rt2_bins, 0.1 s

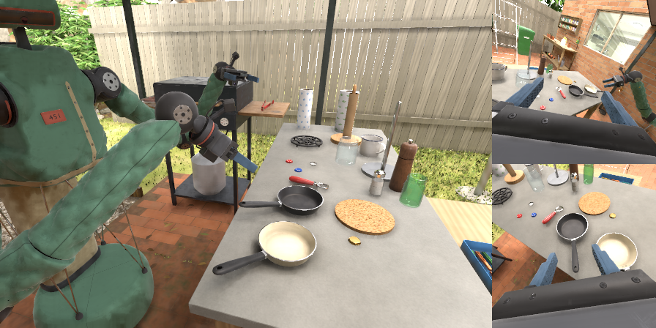R 847 -76 186, 55 49 -67, 70 -71 5, 66. L 670 448 324, 79 -61 -7, -60 -79 14, 110. Camera 1037 -630 456, -29 86 -43, 95 32 0

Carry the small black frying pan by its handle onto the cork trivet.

0 137 138 115 123 136 125 102 128 128 128 128 128 128 0
